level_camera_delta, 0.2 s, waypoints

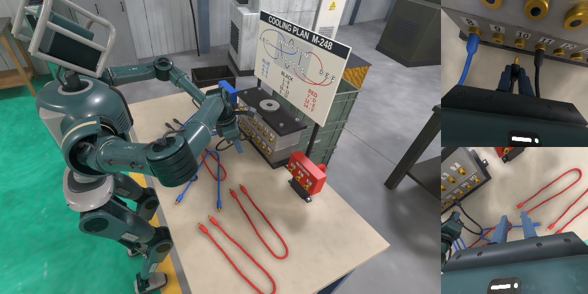R 69 573 644, 37 93 3, 11 -1 -99, 28. L 86 749 931, 52 82 24, 42 0 -91, 16. Base. Camera 808, 0 67 75, 100 -1 0

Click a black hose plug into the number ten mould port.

R500500500 L509499504500500500484 B500500500
